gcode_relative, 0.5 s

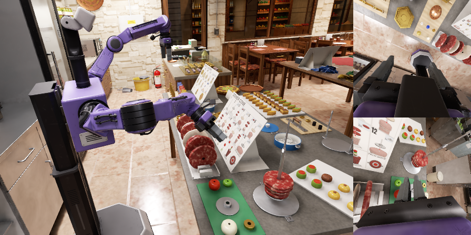R 538 -403 226, 48 -59 -65, -1 -74 67, 13. L 577 318 457, 0 0 -100, 0 -100 0, 94. Base. Camera 85 -1065 693, 33 85 -42, 92 -39 -6

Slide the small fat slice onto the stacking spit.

T1 G91 G1 X-39.5 Y62.1 Z-0.4 A19.0 B2.6 C-7.1 S12.8
